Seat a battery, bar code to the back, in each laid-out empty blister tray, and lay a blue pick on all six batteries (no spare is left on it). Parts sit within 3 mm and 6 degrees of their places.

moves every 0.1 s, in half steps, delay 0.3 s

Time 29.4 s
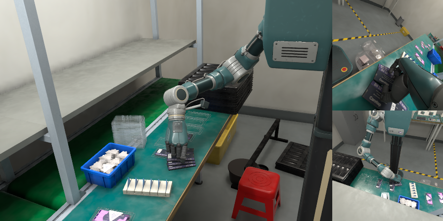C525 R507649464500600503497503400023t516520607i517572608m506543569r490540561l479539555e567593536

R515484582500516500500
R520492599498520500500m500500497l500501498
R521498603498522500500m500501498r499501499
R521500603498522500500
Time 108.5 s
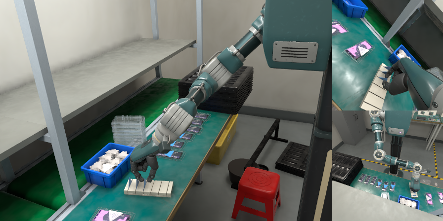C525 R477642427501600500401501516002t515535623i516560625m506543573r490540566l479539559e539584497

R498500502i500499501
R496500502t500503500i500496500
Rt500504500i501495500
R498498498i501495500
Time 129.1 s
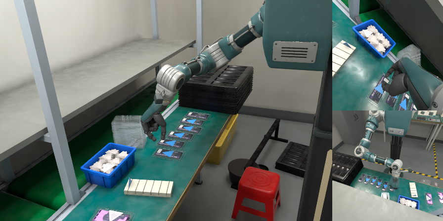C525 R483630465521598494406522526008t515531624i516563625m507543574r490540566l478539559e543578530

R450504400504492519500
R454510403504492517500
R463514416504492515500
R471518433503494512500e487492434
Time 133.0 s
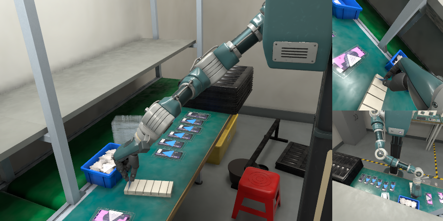C525 R464642430501600500401501516000t515539625i517552626m506543574r491540566l478539560e534578494

R502478500t501508498i501496499m500500497r500500497l501501498
R507470509m500500497l500500498
R514464524m500500497r500500497l500500498
R527466549498502498500t501509497m500500497r500501497l500500498e501496564
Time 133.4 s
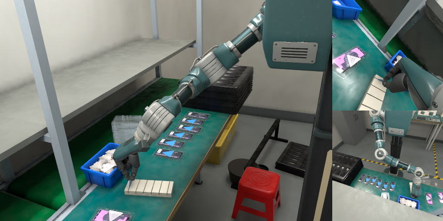C525 R464640430501600500401501516000t515538625i517549625m506543570r490540562l479540556e534578495

R540472575497504494500e511500590
R550482594497506490500t501508497m500501498l500501498e521504601
R554488600497508488500e532508598
R556494598496508485500m500501499r500501499l500501499e538506595
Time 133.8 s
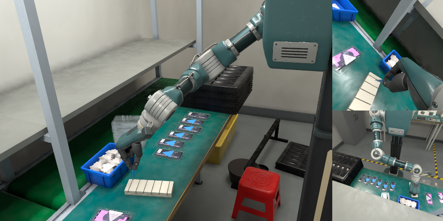C525 R469633438503600499402503517000t515539624i517551625m506543566r490541559l479540554e534577507

R558498597496508483500e543504591
R558500597496508483500e545500587
R556500596498510484500e549496584
R554500598498510484500e554492580
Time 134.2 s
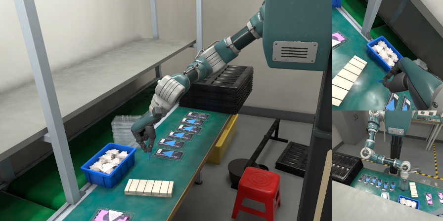C525 R480631459512599496403512522000t515539624i517551625m506545565r490542557l478541552e542579527

R554500598496508483500e556488578
R552502598496508483500e560484577
R550502598496508485500e561482571
R548500598498508486500e563478567
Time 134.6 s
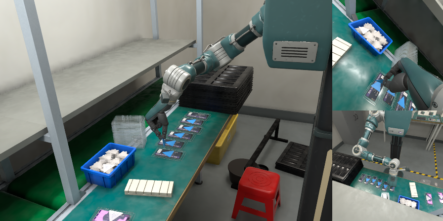C525 R492631479522597492407523528000t515539624i517551625m506545565r490542557l478541552e553577544

R548500600498510484500e564474563
R546500601496510483500e564470557
R543502603496510483500e565468553
R541500603496508485500e563466549
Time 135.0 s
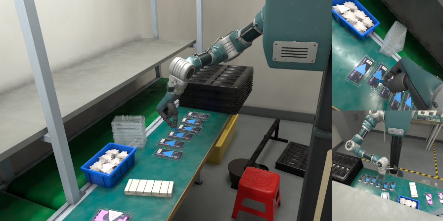C525 R502631499531594488412534533000t515539624i517551625m506545565r490542557l478541552e566573558

R539500603498508486500t502507498e560464543
R539500603498508486500
R541504603496508483500
R544508601496508483500
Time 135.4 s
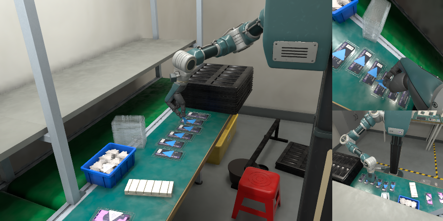C525 R511631521540590483418544537000t515539624i517551625m506545565r490542557l478541552e579566568

R542512601496510485500
R539518591497508488500
R534524574497508490500
R523526549499504492500
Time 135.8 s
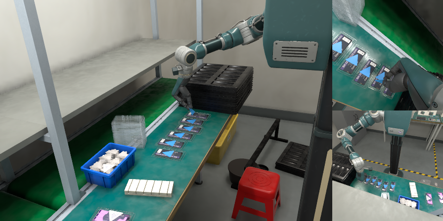C525 R519633542549584477426554540000t515539624i517551625m506545565r490542557l478541552e590560573

R515526528501504494500
R507520509
R502512502
R500504498
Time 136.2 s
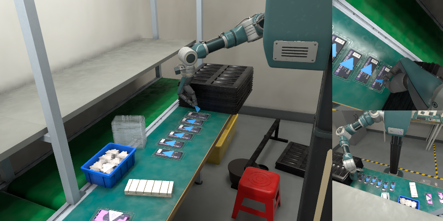C525 R525638554553581474431559542000t515539624i517551625m506545565r490542557l478541552e593560574

R500500498500500500500
hold
Rt503508497
hold
